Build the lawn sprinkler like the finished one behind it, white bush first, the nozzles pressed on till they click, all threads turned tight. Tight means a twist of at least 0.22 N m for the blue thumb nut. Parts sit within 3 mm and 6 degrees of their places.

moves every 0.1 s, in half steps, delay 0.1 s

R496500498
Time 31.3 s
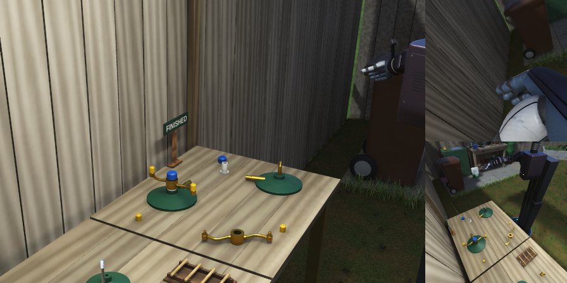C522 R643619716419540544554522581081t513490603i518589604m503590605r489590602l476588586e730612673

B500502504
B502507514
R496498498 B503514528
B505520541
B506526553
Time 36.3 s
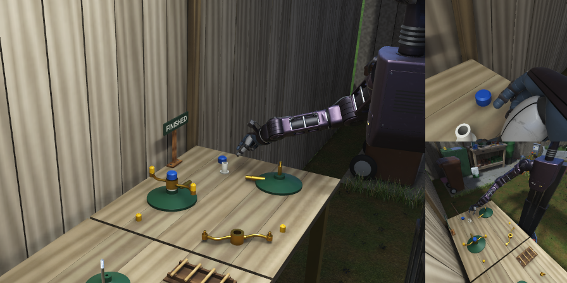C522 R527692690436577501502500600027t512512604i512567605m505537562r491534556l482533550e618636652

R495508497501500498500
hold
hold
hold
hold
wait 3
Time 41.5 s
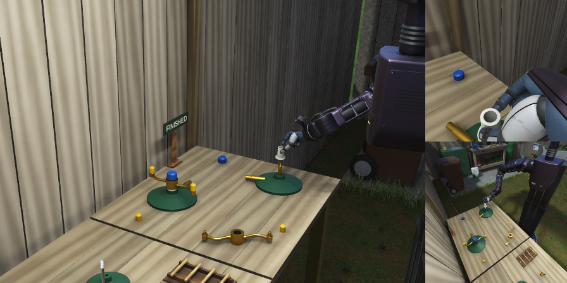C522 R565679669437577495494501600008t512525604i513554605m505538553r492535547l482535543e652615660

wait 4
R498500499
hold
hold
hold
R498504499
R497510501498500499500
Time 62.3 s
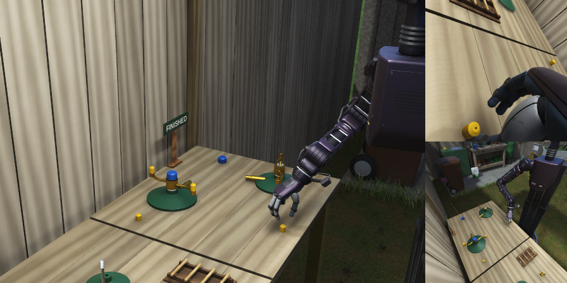C522 R559700591500600500405500470033t513517604i520563605m505562605r492534556l482533550e622639649

R500536500t500505500i500496500m500496500
R501532498e498506492
R501526498i500496500m500496500
Rt500501500m500499500
R499506497t500505499i500498500m500498500r500500499l500500499
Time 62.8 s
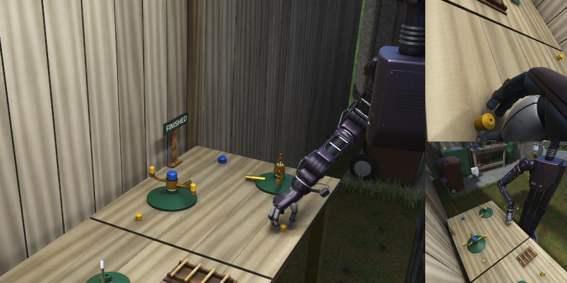C522 R559708591500600500405500470025t513521604i520559605m505558605r492534556l482533550e623641647

Rt500502500i500497500m500498500r499500500
Rt500504499
Rt500502500i500496500m500496500
Rt500503500i500496500m500496500
Rt500500501i500499500m500499500
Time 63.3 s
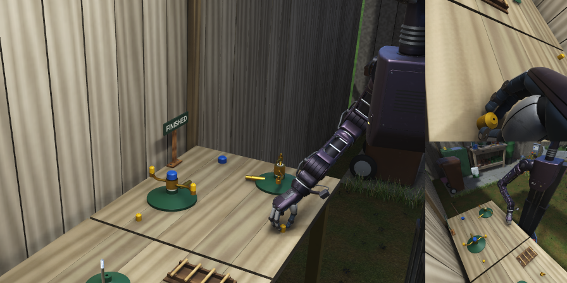C522 R559709591500600500405500470016t513525604i520554605m505554605r491534555l482533550e623642646

Rt500506499i500497499m500497499r501500499
Rt501515495i499492497m500493497r501500497l501500498
Rt502520493i498490497m500490496
Rt502517493
Ri498490497r500500498l501500498
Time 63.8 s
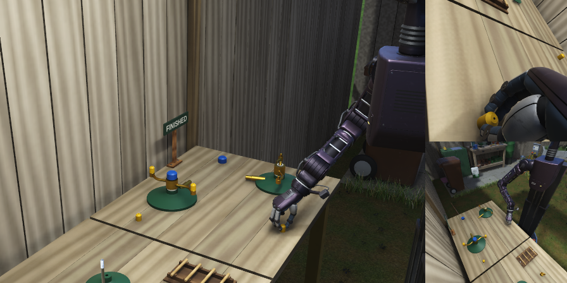C522 R559709591500600500405500470011t513529604i520552605m506552604r492534553l482533548e623642646

Rm499492497r500500498
Rt502516494r500500498l500500498
Rr499500498l500500498
hold
Rt502515495i499491497m500493497r500500498l500501498
Re523514487
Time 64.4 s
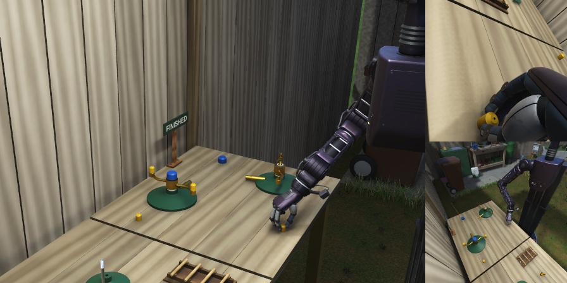C522 R559709591500600500405500470010t513528603i519552605m505551604r492534550l482533545e623642646

Rt501514495m500494497r500501498e546528470
Ri499492497l500501499e558534456
Rt501513496m500495498e557532449
R498500499t501512496i499493498r500501499e553532442
Rt501513496m500494498e551532434
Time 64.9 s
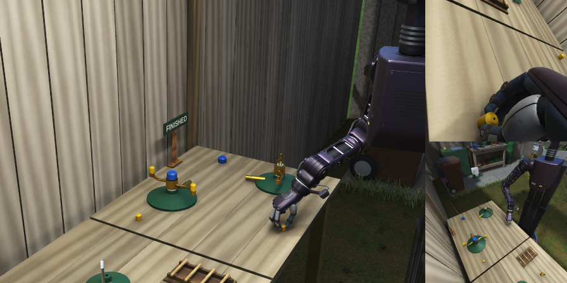C522 R559709591500600500405500470011t513528604i520551605m505551604r492535548l482535543e632648638

Rr500501499e549532426
Re543530419
Rt501511496m500495498e538528412
Rt501509497i499494498e530524405
Rt501508497i499495498m500496498e522520399
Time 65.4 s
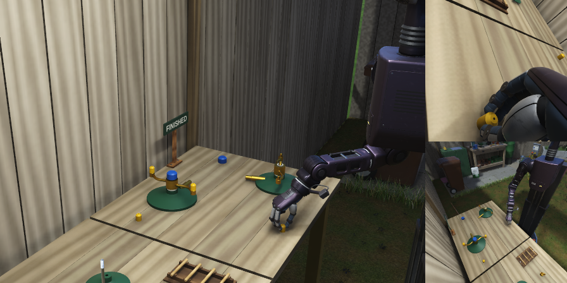C522 R559709591500600500405500470011t513528604i520552605m505551605r492536547l482535543e644656619

Re514514410
Rt501510497i499495498
Rt502515495i499492498m500494498
Rt502518494i498491497m500493497
Rm500492497
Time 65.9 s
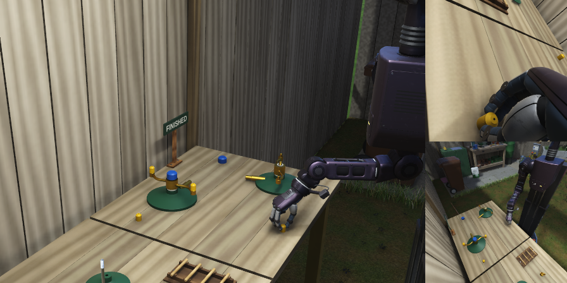C522 R559709591500600500405500470011t513528604i520551605m505551604r492536547l482535543e647659603

Rt502516494
R498494499t502517493i499489496m499491496
R496476500e500498513
R494456508500502500500e498496529
R494444528500506500500
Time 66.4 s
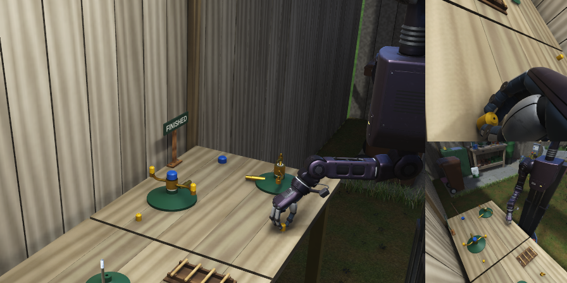C522 R559707591500600500405500470010t513529604i521551605m505551605r492536547l482535543e647658604

R497442553500514500500
R501444575499520502500
R503450588499524502500
R504454595499528502500
R505460596500530500500
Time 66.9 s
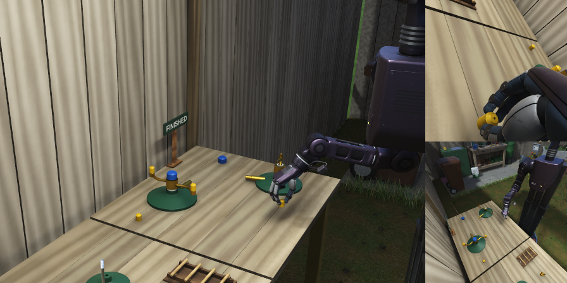C522 R559693606499600499402499483010t513529603i521551605m504551605r492536547l482535543e648656613

R505464598500532500500
R505468598501530503500
R506472599501530503500e500492525
R506476599500528500500e498492526
R504482595500524500500e494490528
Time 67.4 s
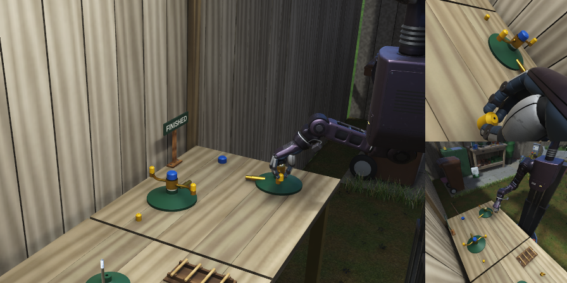C522 R561684631497600499400497509010t513529603i521551605m504551605r492536547l482535543e649653621

R502494581502518501500
R499512552502512501500
R498522526502508501500
hold
R498504499
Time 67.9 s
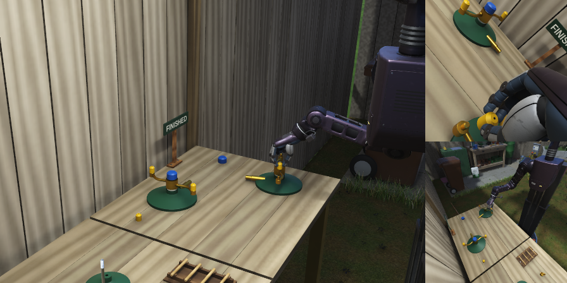C522 R561684649497600499403497524010t513529603i521551605m504551605r492536547l482535543e648652625

hold
hold
R498506490
R496512482
R497516480503500499500
R497518485
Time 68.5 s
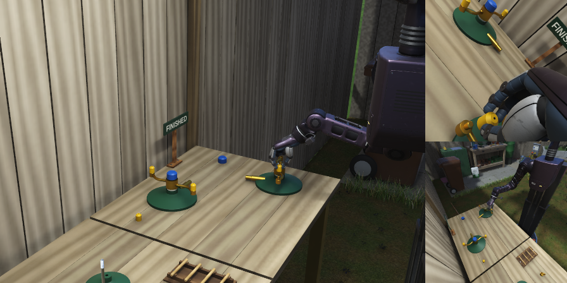C522 R561686648497600500403497524010t513529603i521551605m504551605r492536547l482535543e648652623

R498516490
R500514496t503516494i497489496
R499512497504500500500
R497510496507500499500
R497510494510500498500
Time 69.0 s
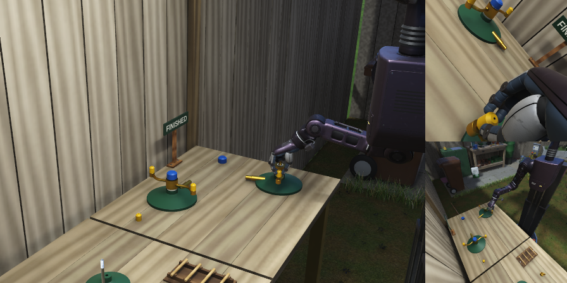C522 R561690646497600502403496524010t514529604i520551605m504551604r492536547l482535543e648653621

R498512495513500498500
R498514495510500498500
R499516497505500498500t500517494
R498516499504500497500
R500516500
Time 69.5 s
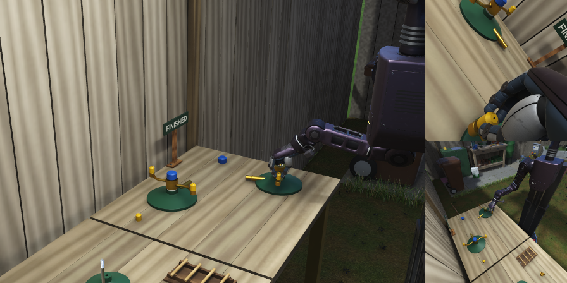C522 R561692645498599510403495524010t514528604i520551605m504550604r492536547l482535543e648655618

R500518500
R499520502
R500520500
R502522501
R501524503
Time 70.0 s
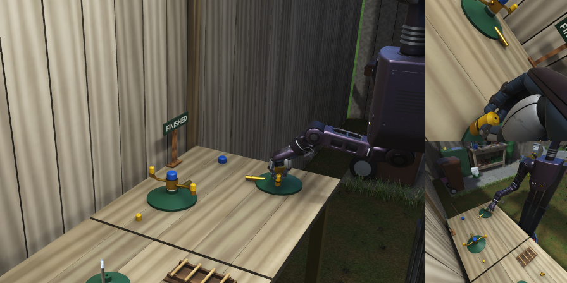C522 R561694645498599511403495524009t513528604i520550605m504550604r492536547l482535543e647655617

R502522501
R500518500
Rt500517494m501494498
hold
hold
R500506500t500509497i499495498m500497499
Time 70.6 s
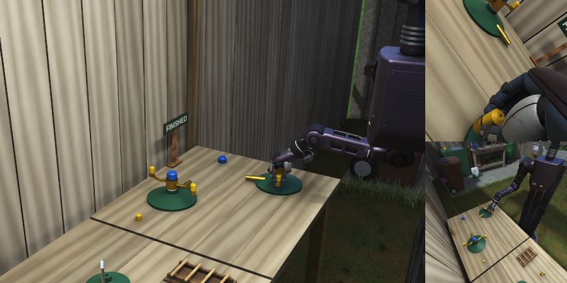C522 R561696646498599511403495524009t513528604i520550604m505549603r492536547l482535543e648655617

R500502500t500501500i500500501m499500500
R499496502t500498500i500502500m499502500
R499490502t500496500i500504500m500504500
R499484502t500496500i500504500m500504500
R501478503i500503500
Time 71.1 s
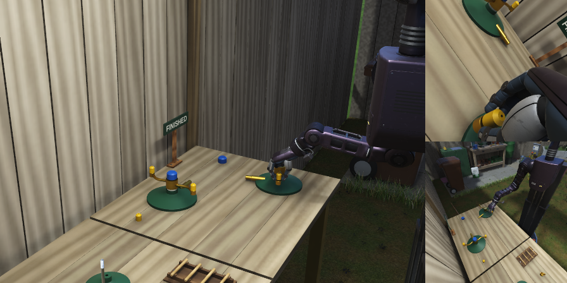C522 R561695646499599511403496524016t513525604i520553605m505553603r492536547l482535543e648655618

R499472502494500499500t500498500i500502500m500502501r500500502l500500502
R498468499488500498500t500498500i500502500m500503501r500499503l500499503
R496468498485500499500i500502500m501503501r500498506l500499505
R498470499488500498500r500499505l500499504
R498480499492500498500r500500503
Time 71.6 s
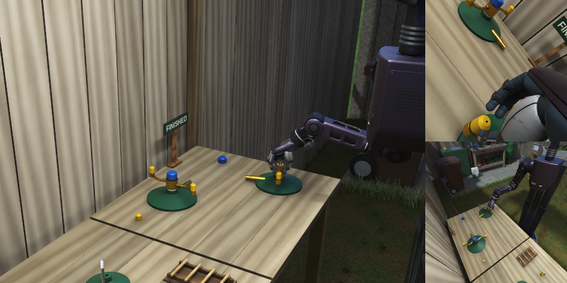C522 R561687646500600503403499524023t513522604i520557605m505557604r492534551l482534547e647653622

R499492497496500500500i500501500r500500502
Rt500499500r500500502l500500501
hold
Rm500501501l501499501
Rt500504501i500496501m500496501r500500501
Ri500496500
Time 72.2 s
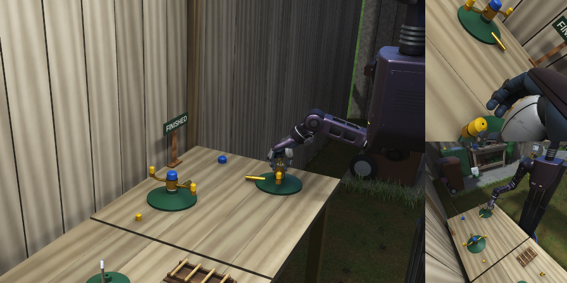C522 R561686646500600500403500524025t513521604i520558605m505558605r492534555l482533549e647653624

Rt500504500i500495500m500495500
Rt500506500i500494500m500494500
Rm500494500
Rt500505500i500495500
Rt500503499i500498499m500498499
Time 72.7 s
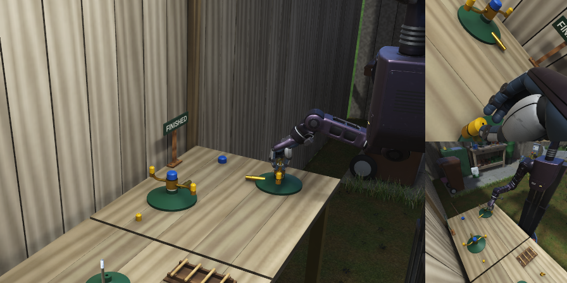C522 R561686646500600500403500524009t513528605i520550606m505549606r492534556l482532550e647653624

Rt500509497i499494498m500495498r500500499
R498502499t500504499i500497499m500497499r499500500
R499506497t501510497i499495499m499495498r500500498l500501499
R501508498t501514494i499494498m499493497r500500497l500500498
R501508498t499496501i500502501m500503501r500500501l500500501
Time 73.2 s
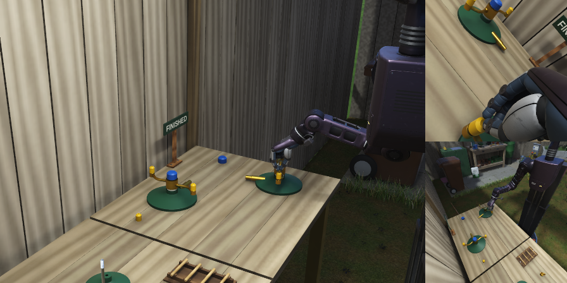C522 R561686646500600500403500524000t513537603i519545604m505544604r492534554l482533549e647653623

R499508497503500499500t499494502r500500502
R497510496510500498500r500500502
R497512494513500498500
R497512494514500499500
R498512495510500498500
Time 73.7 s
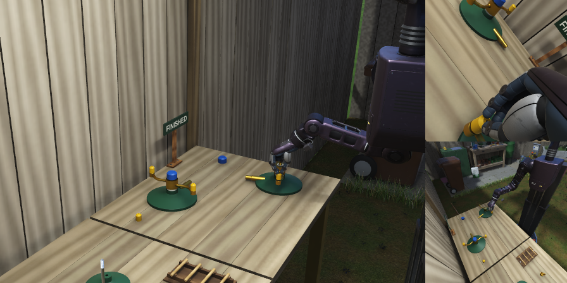C522 R561689646501600506403499524002t512532604i520547605m505547605r492534555l482533550e647654622

R499514497505500498500
R500516500
R500518500m500501501
R500520500i501501500
R502524501t501500501
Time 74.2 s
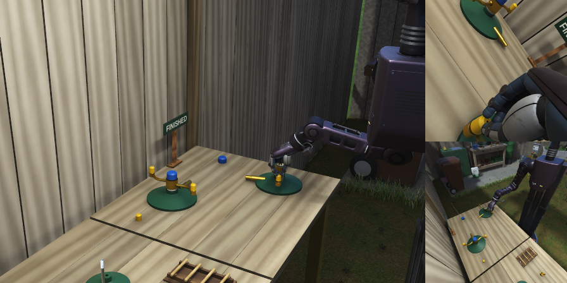C522 R560691646501599510403498524003t512531604i520547605m505546604r492534555l482533550e647654620

R502528501m501501502
R502530501t501505498i499498499m500499500l500500499
R499528502t502508497i499497499m500497498r500500498l500500498
R499528502
Rr500500497l501500498
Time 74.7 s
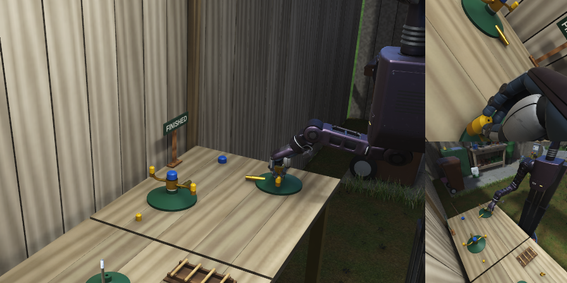C522 R560693646500599510403498524005t511530604i520547605m505548605r492534554l482533549e646655619

hold
R502522501r500501498l500501499
Rl500501499
Rt502506499m500497499
R504516500t501502500i500499500m500499500r500499500l500499500
R504508502t500499500i500501500m500501500r500499501
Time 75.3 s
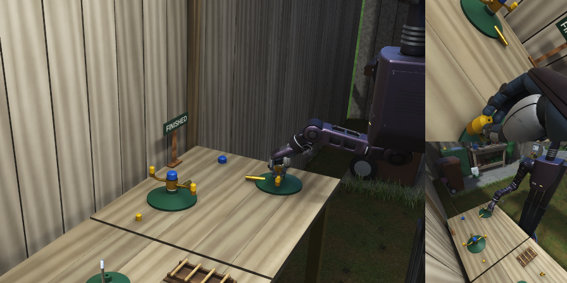C522 R560692646500599510403498524005t511531604i520548605m505549605r492535552l482534547e646655620

R501500503t500497500i500503500m500503500
R501490503t500494500i500505500m500506500
R501482503t501485500i500515500m500513500r500500501l501500501
R501474503i499515500r500500502
R500464500t501492500i499509500l500500502
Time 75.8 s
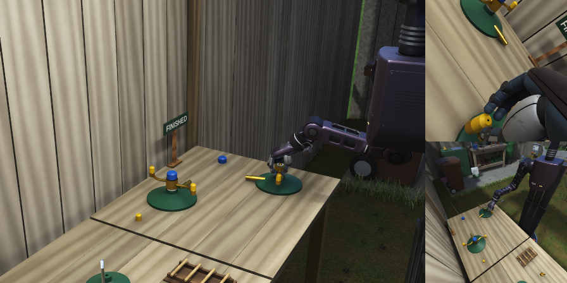C522 R561690647502600509403499524018t511524604i521554605m505555605r492534553l482532547e647654621

R496456500
R484448509r500500501
R470442522l500500501e470480561
R457436534e463458594
R449438541e459440607
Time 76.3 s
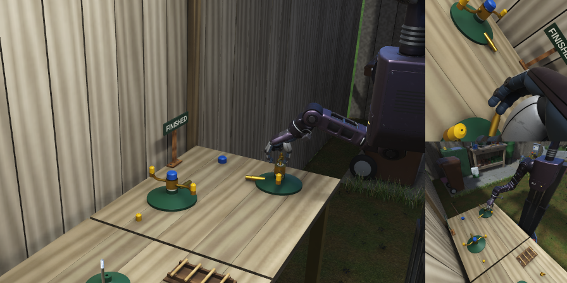C522 R558679649501600510403499524034t512516604i520563605m505562605r492534555l482532549e643652628

R445458543e457440593
R447480540e460448571
R462506529e474464545
R478524516e488486518
R493522505
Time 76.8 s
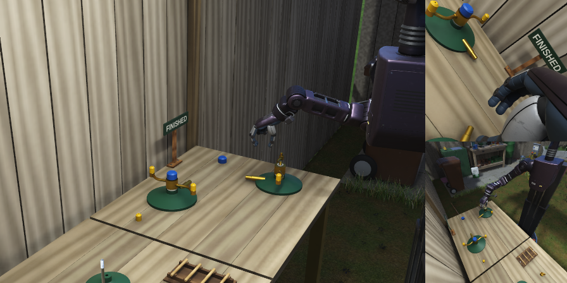C522 R546670659502600510403500524034t512516604i520563605m505562605r492534555l482532550e633639649

hold
hold
R499500497
hold
B500501505
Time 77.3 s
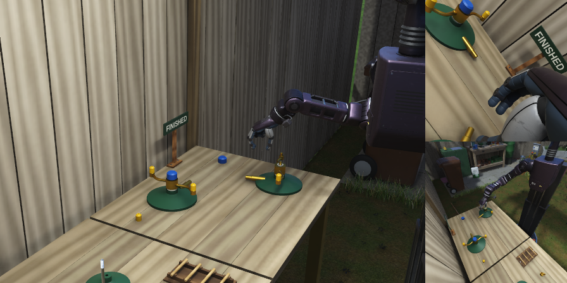C522 R545673660502600509403499524034t512516604i520563605m505562605r492534555l482532550e633639649

B501503518
B502505536
B503508552
B504510560
B504510561
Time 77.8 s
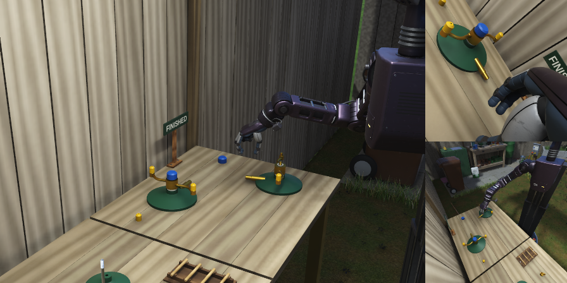C522 R531673647500600509401499513034t512516604i520563605m505562605r492534555l482532550e623639647

R499500497 B503508554
B502506541
B501504522
B501502511
B502502518
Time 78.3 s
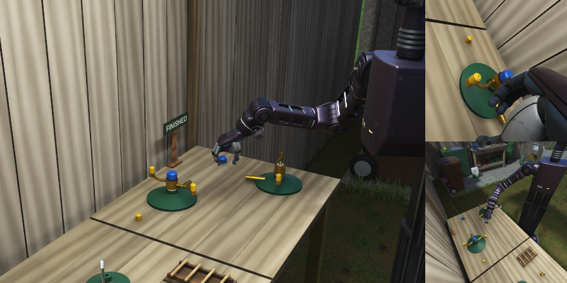C522 R515673628499600510400499498034t512516604i520563605m505562605r492534555l482532550e604639640

B503505536
B505507553
B506508561
B506508562
B505508555
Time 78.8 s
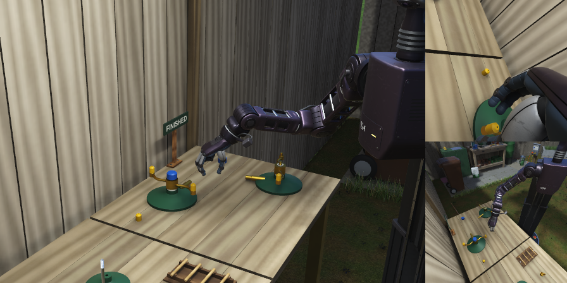C522 R501673605497600509402499481034t512516604i520563605m505562605r492534555l482532550e589639633

B504506544
B502503526
B501501512
B502502516
B504504532
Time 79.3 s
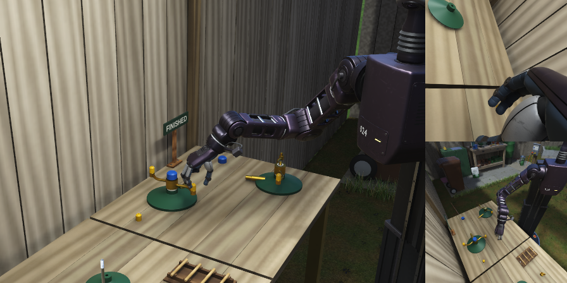C522 R494673588496600509405499470034t512516604i520563605m505562605r492534555l482532550e575639624

B507505549
B508506559
B508507561
B507507556
B506505543
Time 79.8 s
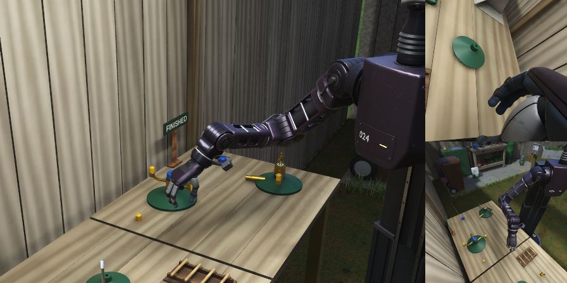C522 R484674557495600508412499452034t512516604i520563605m505562605r492534555l482532550e559639611

B503502526
hold
hold
hold
hold
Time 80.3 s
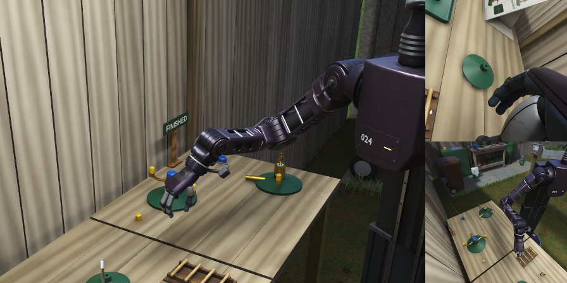C522 R483673548494600508415499447034t512516604i520563605m505562605r492534555l482532550e552639603

hold
hold
hold
hold
R503476499
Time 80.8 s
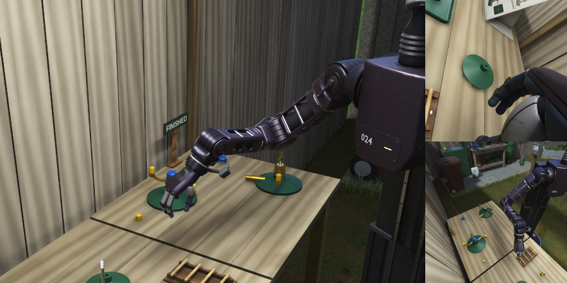C522 R483673548494600508415499447034t512516604i520563605m505562605r492534555l482532550e552639603

R499456502500502500500e482472517
R481458526500508500500e479456532
R464474555498516499500e486460531
R450496577496526498500e498478521
R443512585496534500500e502492510
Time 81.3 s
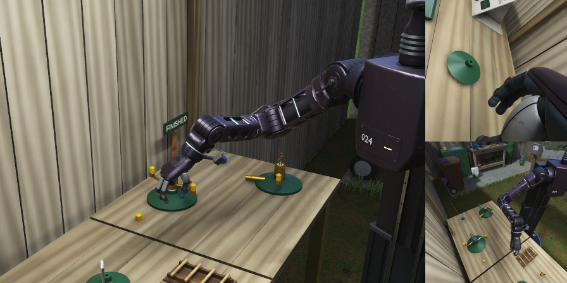C522 R478666555495600507411499454034t512516604i520563605m505562605r492534555l482532550e549632608

R444524583496538500500
R447528578496538500500
R449530575496538500500
R451532574498538499500
R451534576498538499500
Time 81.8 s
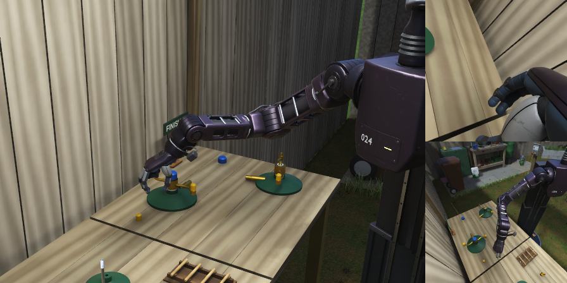C522 R464673576498600503401499485034t512516604i520563605m505562605r492534555l482532550e549632608

R450536577496538500500
R449536575496536500500
R453534570497530501500
R459528560500524500500
R469522545500516500500
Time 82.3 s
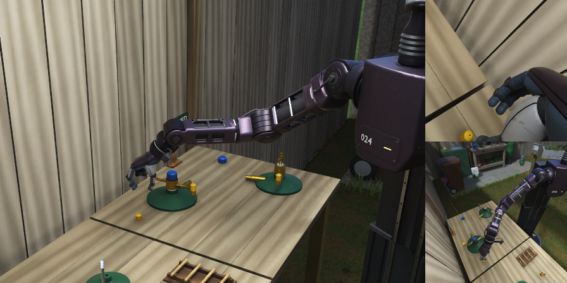C522 R451682596500600500401500515034t512516604i520563605m505562605r492534555l482532550e542633602

R482512525
hold
hold
R504498497
hold
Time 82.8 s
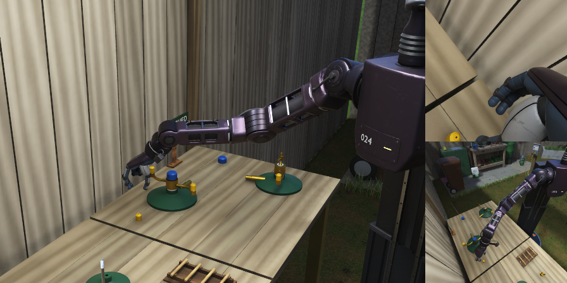C522 R448684600500600500402500520034t512516604i520563605m505562605r492534555l482532550e538631598

hold
hold
R504498497
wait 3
R503502499
R503516499e500516500
R503534499e498534499
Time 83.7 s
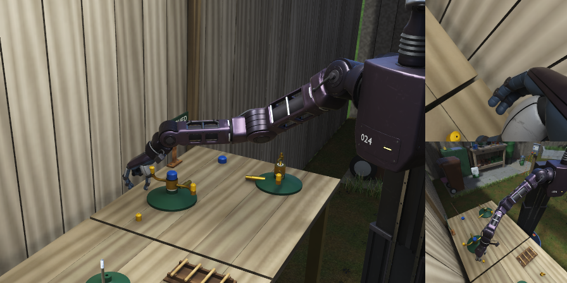C522 R448684600500600500402500520034t512516604i520563605m505562605r492534555l482532550e538631598

R501548498500502500500e499546497
R501550498e497546496
R502548496e497546496
R503538499e500542500
R503524499e500536504
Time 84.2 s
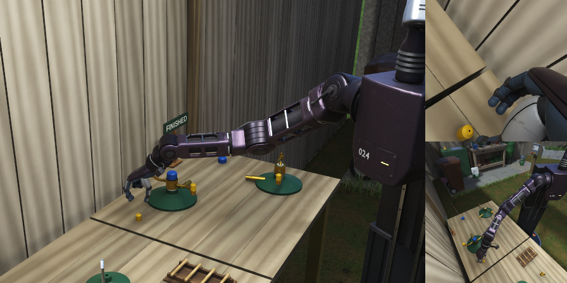C522 R448696600500600500402500520034t512516604i520563605m505562605r492534555l482532550e538642598

hold
hold
hold
hold
R501500498
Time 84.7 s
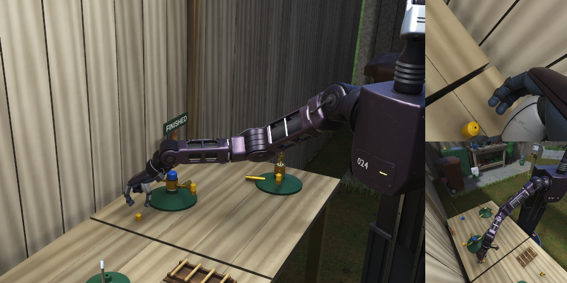C522 R448699600500600500402500520034t512516604i520563605m505562605r492534555l482532550e538647599

R501502498
R501512498
R501526498
R501536498
R500538500t501504500i500497500m500495500
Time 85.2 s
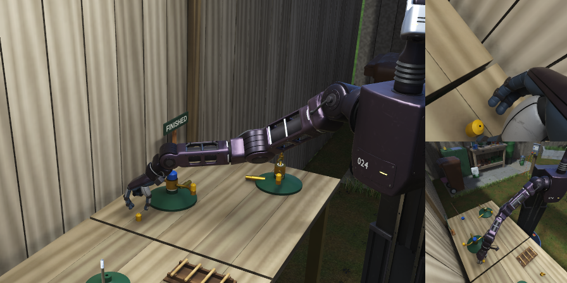C522 R448702600500600500402500520034t512516604i520563605m505562605r492534555l482532550e538647597

R500532500
R503524499502498501500t500504500i500496500m500495500
R504512497t500504500i500497500m500497500
Ri500497500m500498500
R503500499t500503500i500497500
